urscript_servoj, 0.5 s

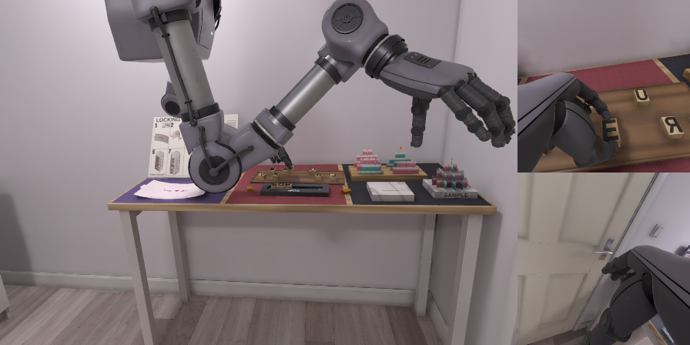R joints 5 0 128 -29 -88 44, 464 -352 354, 32 -3 -95, 60 -76 23, 96, tips 15 -12 123, 26 105 124, 5 106 125, -16 106 122, -40 102 103. L joints -32 30 94 -22 -46 133, 305 525 73, 49 -8 -87, -4 -100 7, 17, tips 14 -23 124, 22 -66 125, 5 -45 63, -12 -42 56, -28 -39 52. Torso joints 697. Base. Camera 178 -827 462, 0 96 -29, 100 -2 -6
servoj([0.0928, -0.0017, 2.2349, -0.5023, -1.5428, 0.7592]) # right
rq_move(0) # right
set_thumb([0.015, -0.012, 0.123]) # right
set_index([0.026, 0.105, 0.124]) # right
set_middle([0.005, 0.106, 0.125]) # right
set_ring([-0.016, 0.106, 0.122]) # right
set_little([-0.040, 0.102, 0.103]) # right
servoj([-0.5563, 0.5151, 1.6402, -0.3885, -0.8000, 2.3150]) # left
rq_move(210) # left
set_thumb([0.014, -0.023, 0.124]) # left
set_index([0.022, -0.066, 0.125]) # left
set_middle([0.005, -0.045, 0.063]) # left
set_ring([-0.012, -0.042, 0.056]) # left
set_little([-0.028, -0.039, 0.052]) # left
set_torso([0.697])
set_base([0.000, 0.000, 0.0000])

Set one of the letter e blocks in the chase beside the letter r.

servoj([0.0928, -0.0037, 2.2348, -0.5040, -1.5420, 0.7583]) # right
servoj([-0.5119, 0.1817, 1.7316, -0.6147, -0.8893, 2.1771]) # left
rq_move(251) # left
set_thumb([0.018, -0.040, 0.120]) # left
set_index([0.021, -0.051, 0.121]) # left
set_little([-0.028, -0.040, 0.051]) # left
set_base([0.000, 0.000, 0.0002])
